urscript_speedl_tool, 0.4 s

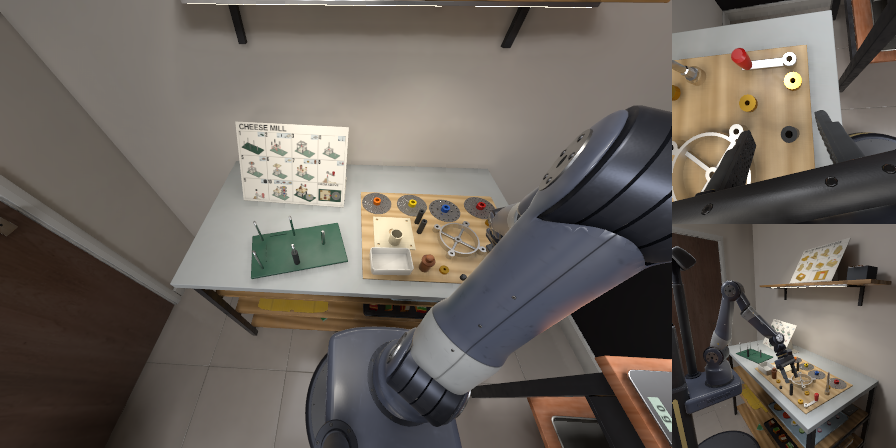R 487 569 319, 50 86 8, 16 0 -99, 65. Base. Camera 680, 0 78 62, 100 0 0

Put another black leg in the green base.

speedl(in_tool([-0.047, 0.001, 0.075, 0.00, 0.00, 0.00]), a=5)
rq_move(172)
set_base([0.000, 0.000, 0.000])
